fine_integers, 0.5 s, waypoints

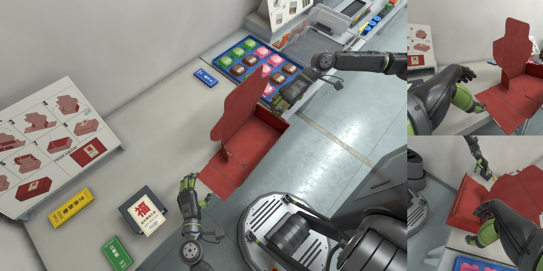R 426 -164 888, 2 13 -99, 5 99 13, 59, tips 15 11 124, 21 82 125, 4 88 126, -12 83 121, -28 85 109. L 407 292 854, 29 -73 -62, -88 5 -47, 74, tips 15 -2 125, 21 -91 126, 4 -91 126, -12 -91 122, -28 -95 107. Base. Camera 249 422 1597, 37 -31 -87, -64 -77 0
42626,-16429,88786,795,31204,2068,5852,1490,1145,12425,2147,8209,12515,399,8785,12635,-1230,8326,12144,-2780,8478,10938,40734,29243,85437,16031,-20943,12234,7390,1507,-237,12461,2089,-9111,12587,397,-9142,12578,-1231,-9097,12167,-2801,-9503,10706,0,0,0

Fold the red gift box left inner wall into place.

41577,-14200,90769,5853,30292,3168,5699,1500,1082,12423,2144,8250,12514,409,8308,12501,-1224,8328,12137,-2772,8507,10932,36082,27025,84554,15864,-23803,12207,6216,1501,-977,12481,2086,-8632,12535,398,-8593,12533,-1230,-8502,12166,-2773,-8700,10881,-8,1,2
